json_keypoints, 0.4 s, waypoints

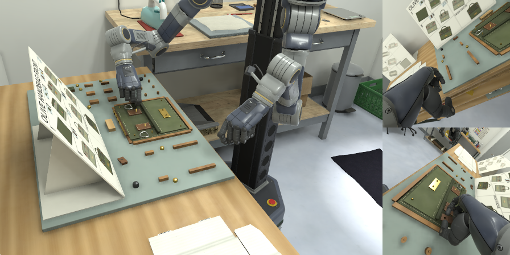R 455 -159 30, 0 0 -100, 35 94 -1, 6, tips 18 32 107, 19 60 109, 7 45 63, -10 42 56, -22 42 51. L 420 274 77, 0 0 -100, -97 26 0, 23, tips 17 -21 106, 17 -73 108, 6 -44 74, -10 -40 66, -21 -39 60. Base. Camera 1077 736 640, -60 -58 -55, -72 70 4
{"right": {"points": [455.6, -158.3, 149.7, 450.7, -170.8, 29.8, 459.7, -146.8, 29.6], "thumb": [18.5, 31.7, 106.9], "index": [19.0, 59.9, 108.5], "middle": [6.6, 44.7, 63.0], "ring": [-9.9, 42.2, 56.1], "little": [-22.0, 42.0, 51.0]}, "left": {"points": [420.1, 273.8, 197.0, 399.7, 279.8, 76.9, 440.9, 268.7, 77.0], "thumb": [16.6, -20.9, 106.1], "index": [16.7, -73.3, 108.0], "middle": [6.4, -43.8, 74.1], "ring": [-9.8, -40.4, 66.1], "little": [-21.0, -38.9, 59.7]}, "base": [0.0, 0.0, 0.000]}

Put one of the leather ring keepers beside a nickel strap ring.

{"right": {"points": [459.5, -161.7, 147.1, 453.0, -167.8, 27.0, 460.4, -149.2, 27.4], "thumb": [18.7, 37.8, 103.0], "index": [20.0, 51.5, 104.3], "ring": [-10.1, 42.4, 56.0], "little": [-21.7, 42.0, 50.9]}, "left": {"points": [420.1, 273.6, 196.9, 399.8, 279.6, 76.9, 440.9, 268.5, 76.9], "thumb": [16.5, -21.0, 106.1], "index": [17.1, -72.7, 108.0], "middle": [6.5, -43.8, 74.2], "ring": [-9.9, -40.5, 66.2], "little": [-20.7, -38.8, 59.6]}, "base": [-0.1, 0.0, 0.000]}
